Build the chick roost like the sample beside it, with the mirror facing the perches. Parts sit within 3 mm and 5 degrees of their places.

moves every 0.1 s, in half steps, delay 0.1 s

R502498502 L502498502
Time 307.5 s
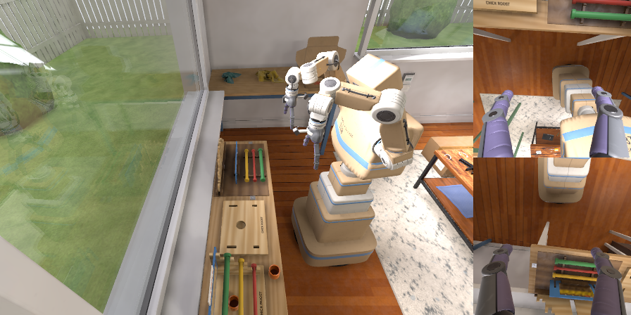C542 R561678523500600500508500400126t500426646i500574647e609616556 L571669441500600500492500600126t500575646i500426647e626609432

R502496502 L504496502
R504490502e498496498 L504490502e498494504
R504484502e496488498 L504482502e502484504
R504476504e496482498 L502474502e502476504
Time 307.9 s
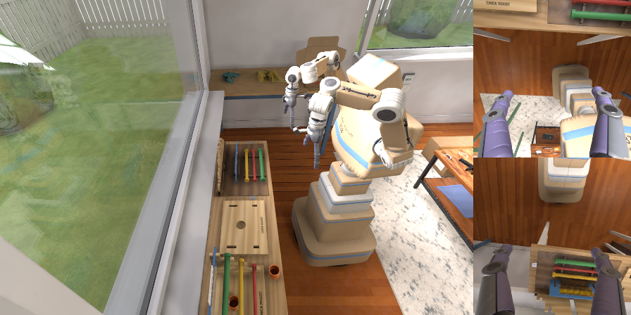C542 R561676523500600500508500400126t500426646i500574647e610615555 L571668441500600500492500600126t500575646i500426647e626608432

R504470504e498476496 L502468502e500470504
R502462502e500468494 L502462502e500464504
R502456502e502464492 L504456502e502460506
R504450502e504462490 L504450502e503458512
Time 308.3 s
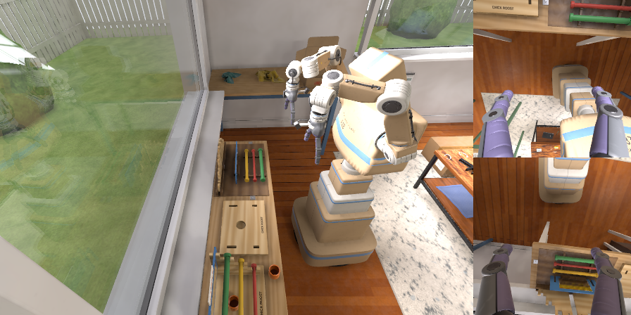C542 R561669523500600500508500400126t500426646i500574647e610609555 L571661441500600500492500600126t500575646i500426647e627601433

R504446502e505462486 L502444502e495462518
R502448502e504460490 L502446502e491462514
R500454502e500462494 L502454502e490464508
R502452502e500462494 L502454502e490464508
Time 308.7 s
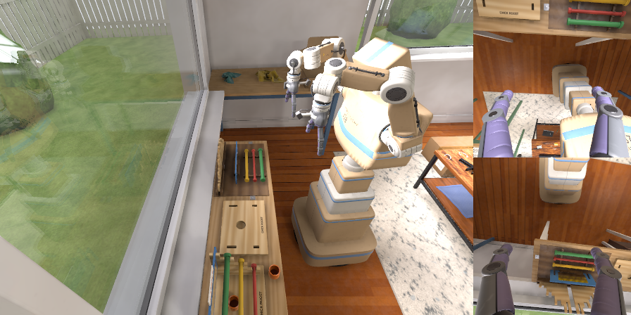C542 R561658523500600500508500400126t500426646i500574647e612600553 L571650441500600500492500600126t500575646i500426647e628591435

R504456502e500462496 L502456502e492464506
R504456504e498462498 L502454502e494460504
R504456504e498462498 L504456502e496460504
R502456502e498462496 L504456504e494462504
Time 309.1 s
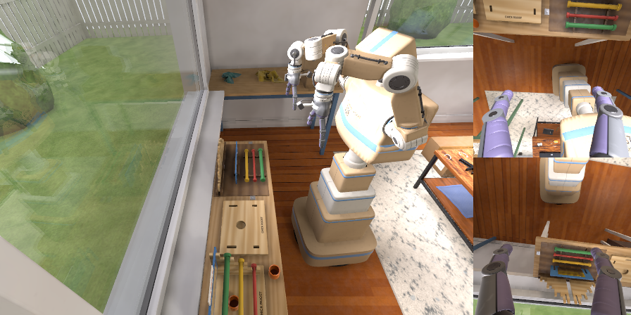C542 R561648523500600500508500400126t500426646i500574647e612590553 L571640441500600500492500600126t500575646i500426647e627582436

R502456502e500462494 L502454502e492462506
R502454502e500460496 L502454502e492462506
R504456502e498460498 L502456502e498460502
R504456504e498462498 L504456502e496460502
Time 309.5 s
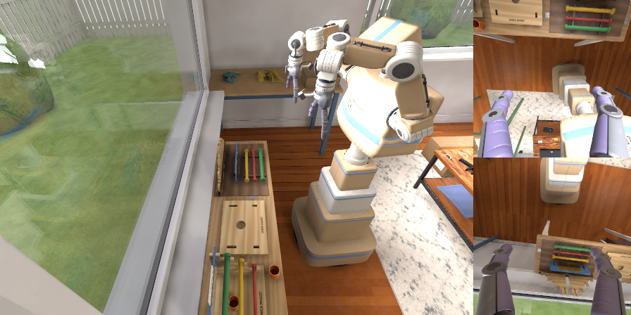C542 R561638523500600501508501400126t500426646i500574647e612581552 L571630441500600500492500600126t500575646i500426647e626573437

R502452504e500462496 L504452502e494462506
R502452502e500460494 L502452504e492462506
R504456502e496460498 L502456502e496458502
R504456502e496460500 L504456502e498458502
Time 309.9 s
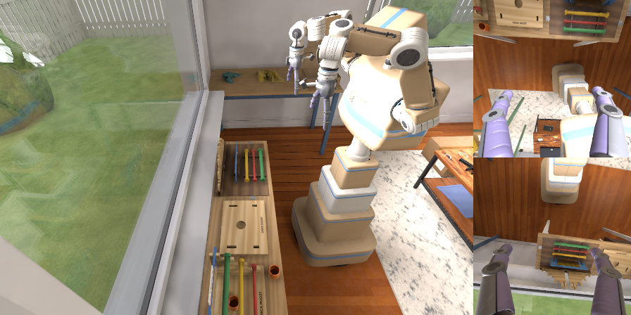C542 R561629523500600501508500400126t500426646i500574647e612571552 L571620441500600500492500600126t500575646i500426647e626563437

R504456502e498462498 L504456502e496460502
R504454504e498460496 L502454502e496460504
R502452504e498460496 L502452502e492460506
R502454502e498460498 L504452502e494460504
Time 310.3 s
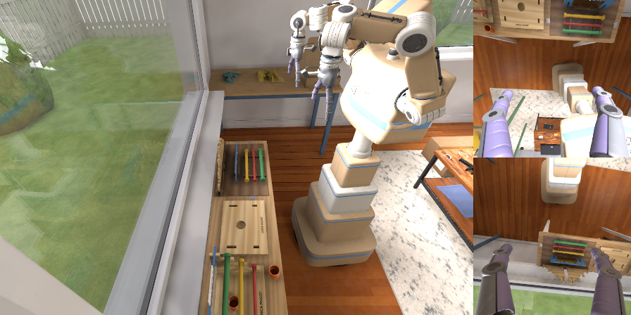C542 R561619523500600500508500400126t500426646i500574647e612561552 L571611441500600500492500600126t500575646i500426647e626554437

R504454502e498460498 L504454504e496460504
R504452504e498460498 L504452502e496460504
R504456504e498460498 L504454502e496460504
R504454504e498460498 L502454502e494460504
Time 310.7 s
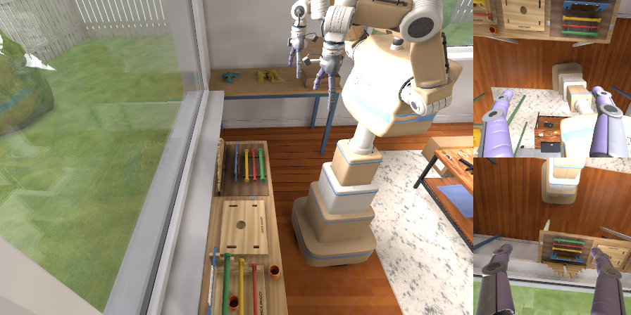C542 R561609523500600500508500400126t500426646i500574647e613551552 L571601441500600500492500600126t500575646i500426647e626544437

R504454502e498460498 L502454504e496460504
R502452502e498460496 L504452504e496458504
R504454504e498460498 L504454502e496458502
R504460504e494460500 L504458502e500456498
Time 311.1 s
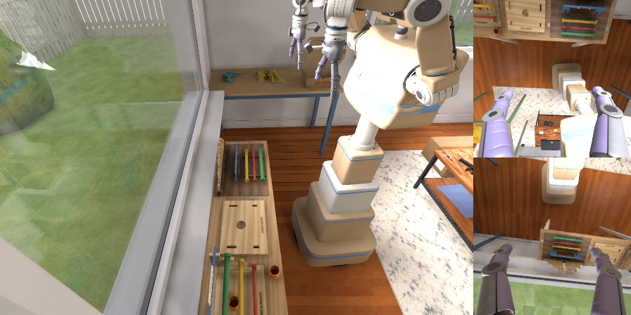C542 R561598523500600500508500400126t500426646i500574647e613539552 L570590441500600500492500600126t500575646i500426647e626531437

R504466504e490462504 L504466502e504456490
R504474502e492472502 L504474502e500468492
R504480502e496482500 L504480502e496480498
R504488502e498494496 L504488502e496492504
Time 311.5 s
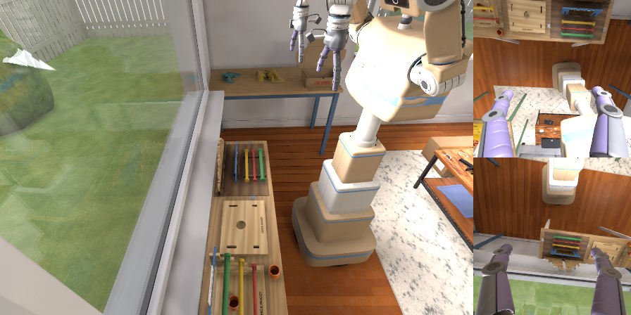C542 R561592523500600501508501400126t500426646i500574647e612532553 L571584441500600500492500600126t500575646i500426647e627524435

Le496500506
hold
hold
hold
hold
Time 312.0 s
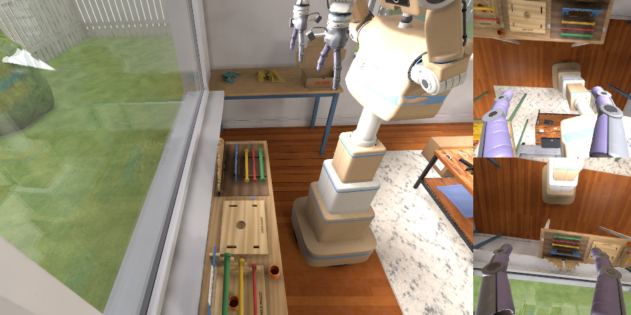C542 R561592523500600500508500400126t500426646i500574647e612531553 L571584441500600500492500600126t500575646i500426647e627523435

B503504501
B507510503
B511517505
B515523506
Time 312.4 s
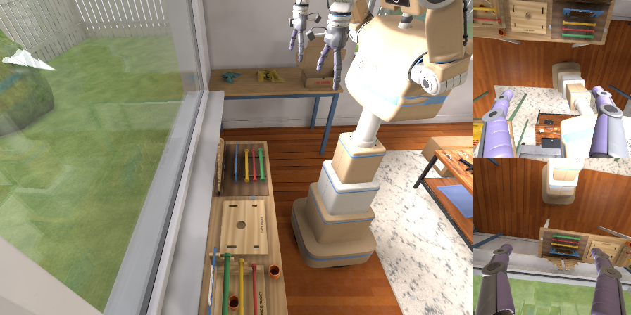C542 R559592519500600500508500400126t500426646i500574647e609532548 L569583437500600500491500600126t500575646i500426647e625523431

B519529507
B522534509
R504496502 B526540511
B528544512
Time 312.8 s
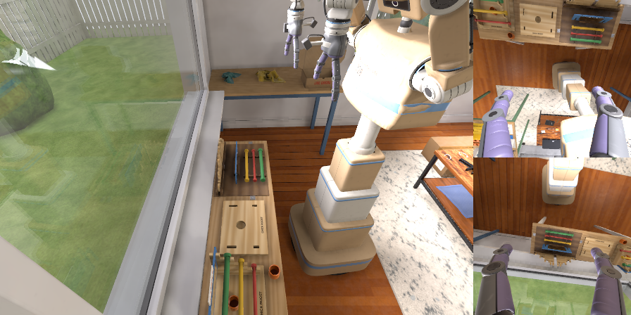C542 R550592500500600500511500401126t500426646i500574647e599532531 L562583418500600500488500599126t500575646i500426647e619523414

B531548513
B534552514
B536555515
B536556515
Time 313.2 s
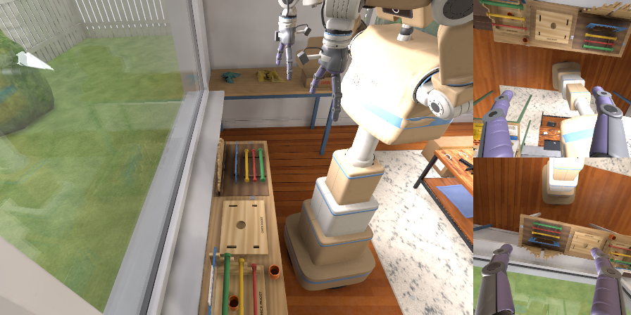C542 R539592475500600500515500401126t500426646i500574647e590532512 L555583395500600500485500599126t500575646i500426647e613523395

B538559516
B538559516
B538559516
B538560516
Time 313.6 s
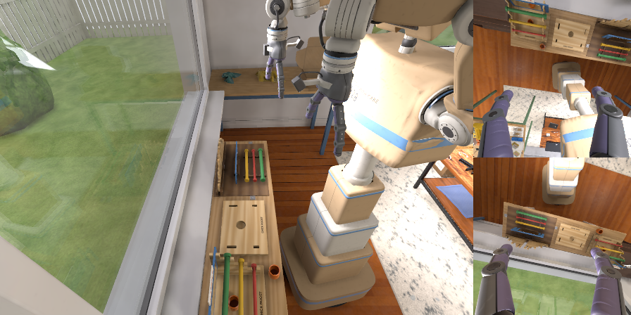C542 R527592442500600501519501402126t500426646i500574647e576531482 L546583362500600500480500598126t500575646i500426647e605523366

B538559516
B536555515
B534553514
B532551513
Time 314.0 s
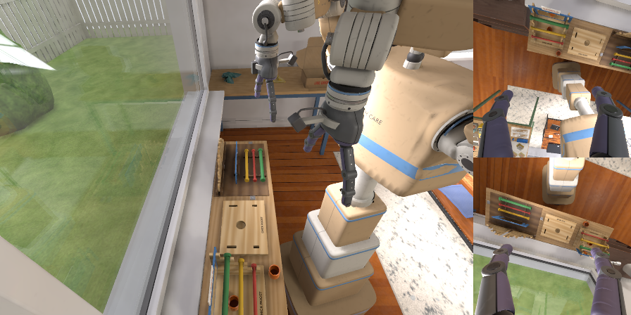C542 R516592408500600501524501403126t500426646i500574647e563531451 L539584329500600500475500597126t500575646i500426647e598523337

B530546513
B527542512
L502498506 B524537510
B520531508
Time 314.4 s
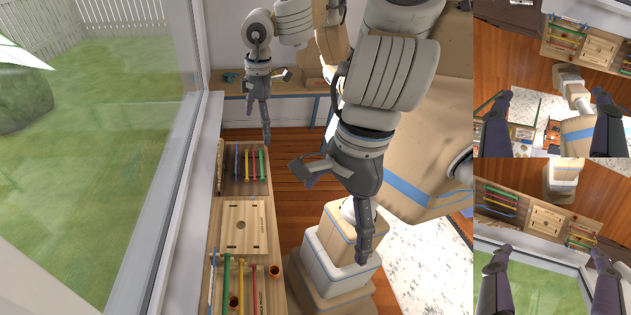C542 R510592383500600501528501404126t500426646i500574647e554531426 L536583305500600500472500596126t500575646i500426647e593523313

B517525507
B513519505
B508513503
B504506502
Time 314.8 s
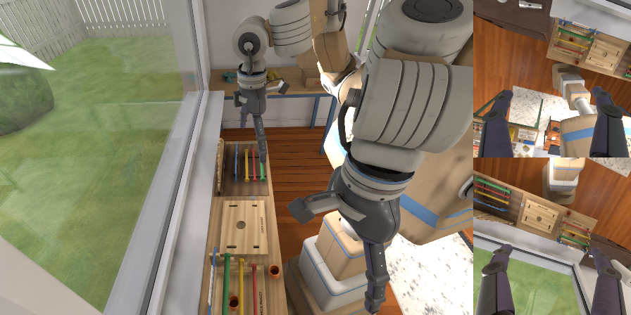C542 R506592369500600501530501404126t500426646i500574647e549531411 L533583292500600500470500595126t500575646i500426647e591523300

hold
R504500506
hold
hold
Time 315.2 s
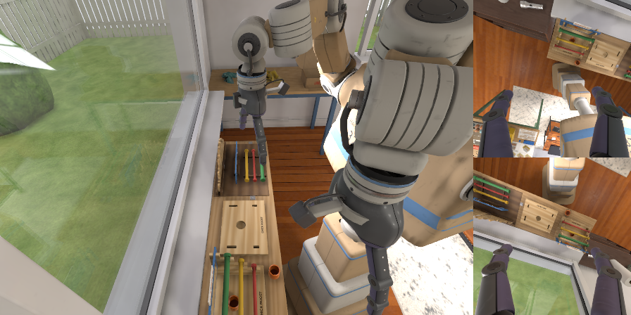C542 R506591368500600500530500405126t500426646i500574647e549531409 L534583291500600500470500595126t500575646i500426647e590523298

hold
hold
hold
hold
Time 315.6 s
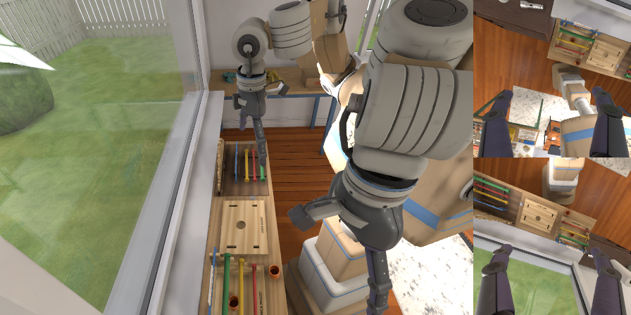C542 R506592368500600501530501405126t500426646i500574647e549532409 L533584290500600500470500595126t500575646i500426647e590523297

R501508514500504500500t500506500i500493500
R495518526500512500500t500512500i500488500e477498529
R488534545500522500500i500489500e461494556
R481550559500530500500t500510499i500490499e447502573
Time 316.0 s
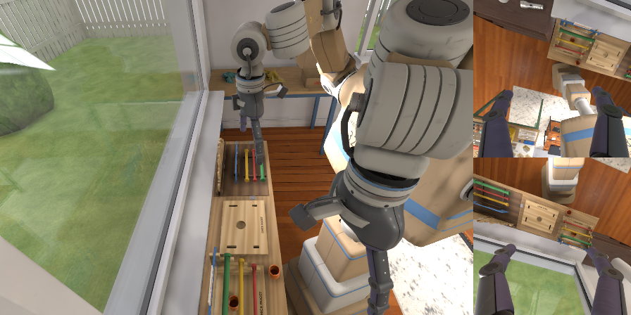C542 R505595371500600501524501403114t500434646i500565647e547531412 L534583290500600500470500595126t500575646i500426647e590523297

R479558567498534500500t500507500i500489500
R479560571498536500500t500506500i500489500
R477560571500538500500t500505500i500488500
R479560569500538500500t500506500i500489500
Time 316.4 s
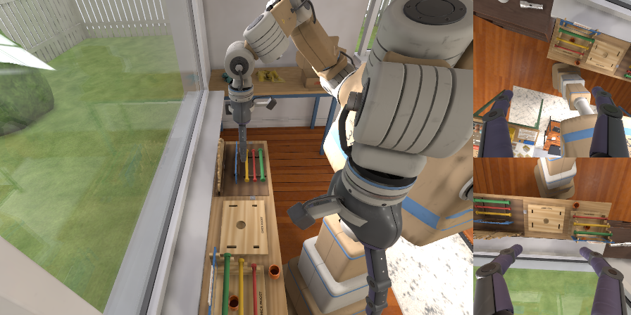C542 R500608386500600500497500400092t500443646i500553647e534533430 L533583291500600500470500595126t500575646i500426647e590523297

R479560569500538500500t500507500i500489500
R479560569500536500500t500508500i500488500e469534554
R479562569502536500500t500508500i500488500e474534549
R477562569502538500500t500508500i500488500e474538549
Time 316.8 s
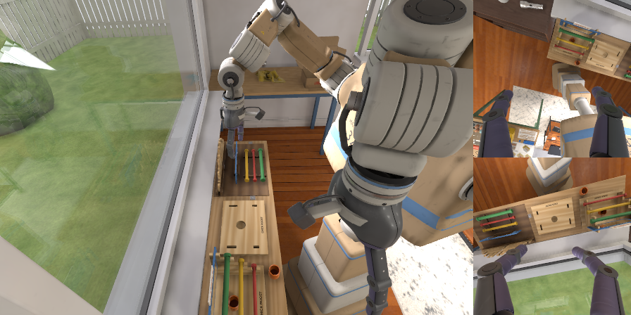C542 R494624403501600500466500406068t500453646i500538647e524542448 L533583291500600500470500595126t500575646i500426647e590523298

R477562569500538500500t500508500i500488500e476540549
R479560567500536502500t500508500i500488500e478546549
R479560569500538502500t500511500i500494500
R479560567500538500500t500512500i500494500
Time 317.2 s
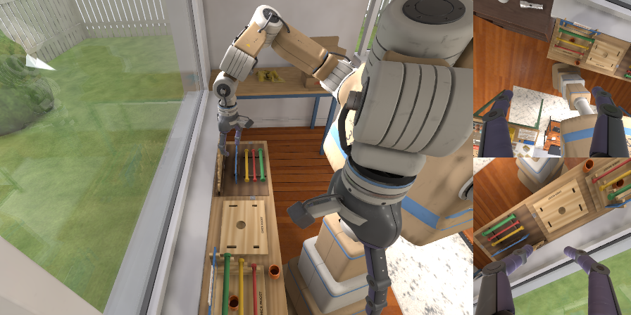C542 R489637416501600500443500418047t500461646i500526647e521549457 L533583291500600500470500595126t500575646i500426647e590523297

R477558565500536500500t500512500
R477560567500538502500t500506500i500498500
R477560569502538502500t500508498i500486496
R479560569502536502500t500505500i500499500
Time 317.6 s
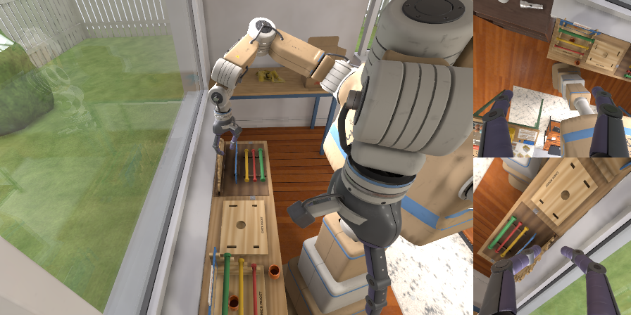C542 R484651431501600499422500437031t500474646i500522647e519559467 L533583291500600500470500595126t500575646i500426647e590523297

R479562567500538502500t500509498i500488496e496554532
R479560567500538502500t500501501i500505502e495558528
R477558567500536502500i500505501e497554522
R477560565500536502500i500507502e497554514
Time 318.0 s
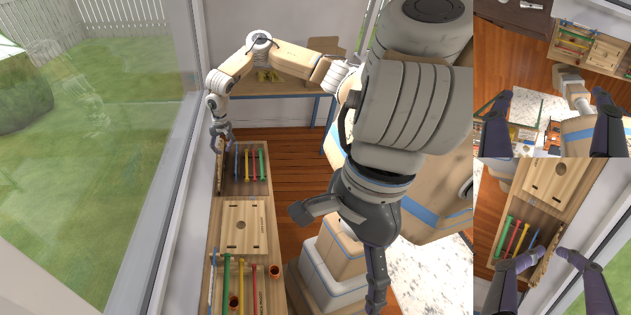C542 R478666448500600499406500465021t500479646i500517646e518573477 L533583291500600500470500595126t500575646i500426647e590523297

R479562567500538500500e496554508
R479558565500538502500e498552506
R481552561502534502500e496550500
R485548553502530502500
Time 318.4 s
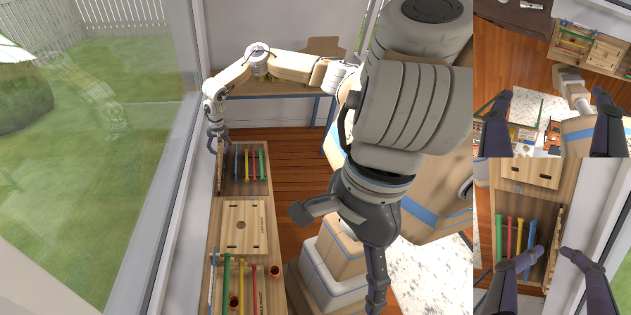C542 R473680463501600500400501492025t500478646i500520647e518585479 L533583291500600500470500595126t500575646i500426647e590523298

R491538530500518502500
R499528514500508502500
R502512504
hold
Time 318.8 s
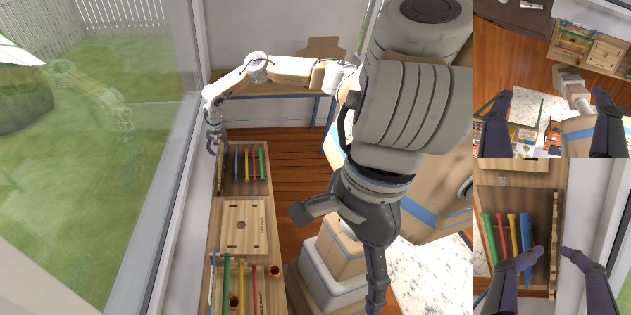C542 R471687468500600499400500501025t500478646i500521647e518589478 L533583291500600500470500595126t500575646i500426647e590524298

R504496498
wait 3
R504494496
R506492496
hold
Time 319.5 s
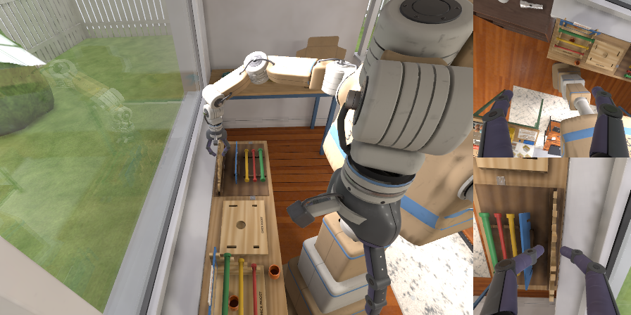C542 R471687468500600500400500501025t500478646i500521647e518589478 L533583291500600500470500595126t500575646i500426647e590524298

R506496498
R506496498
hold
R504498498
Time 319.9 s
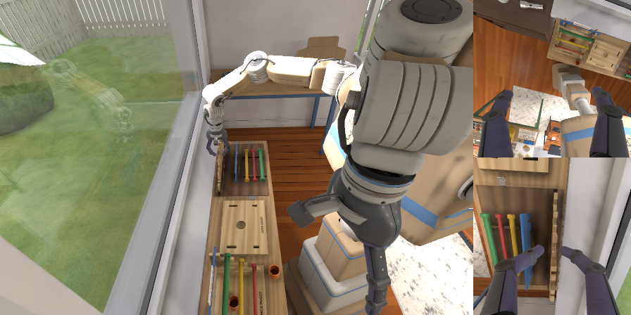C542 R471687467500600500400500501025t500478646i500521647e518589478 L533583291500600500470500595126t500575646i500426647e590524298

R500508496502502500500
R498522494504502500500
R498538494
R500550496502500502500
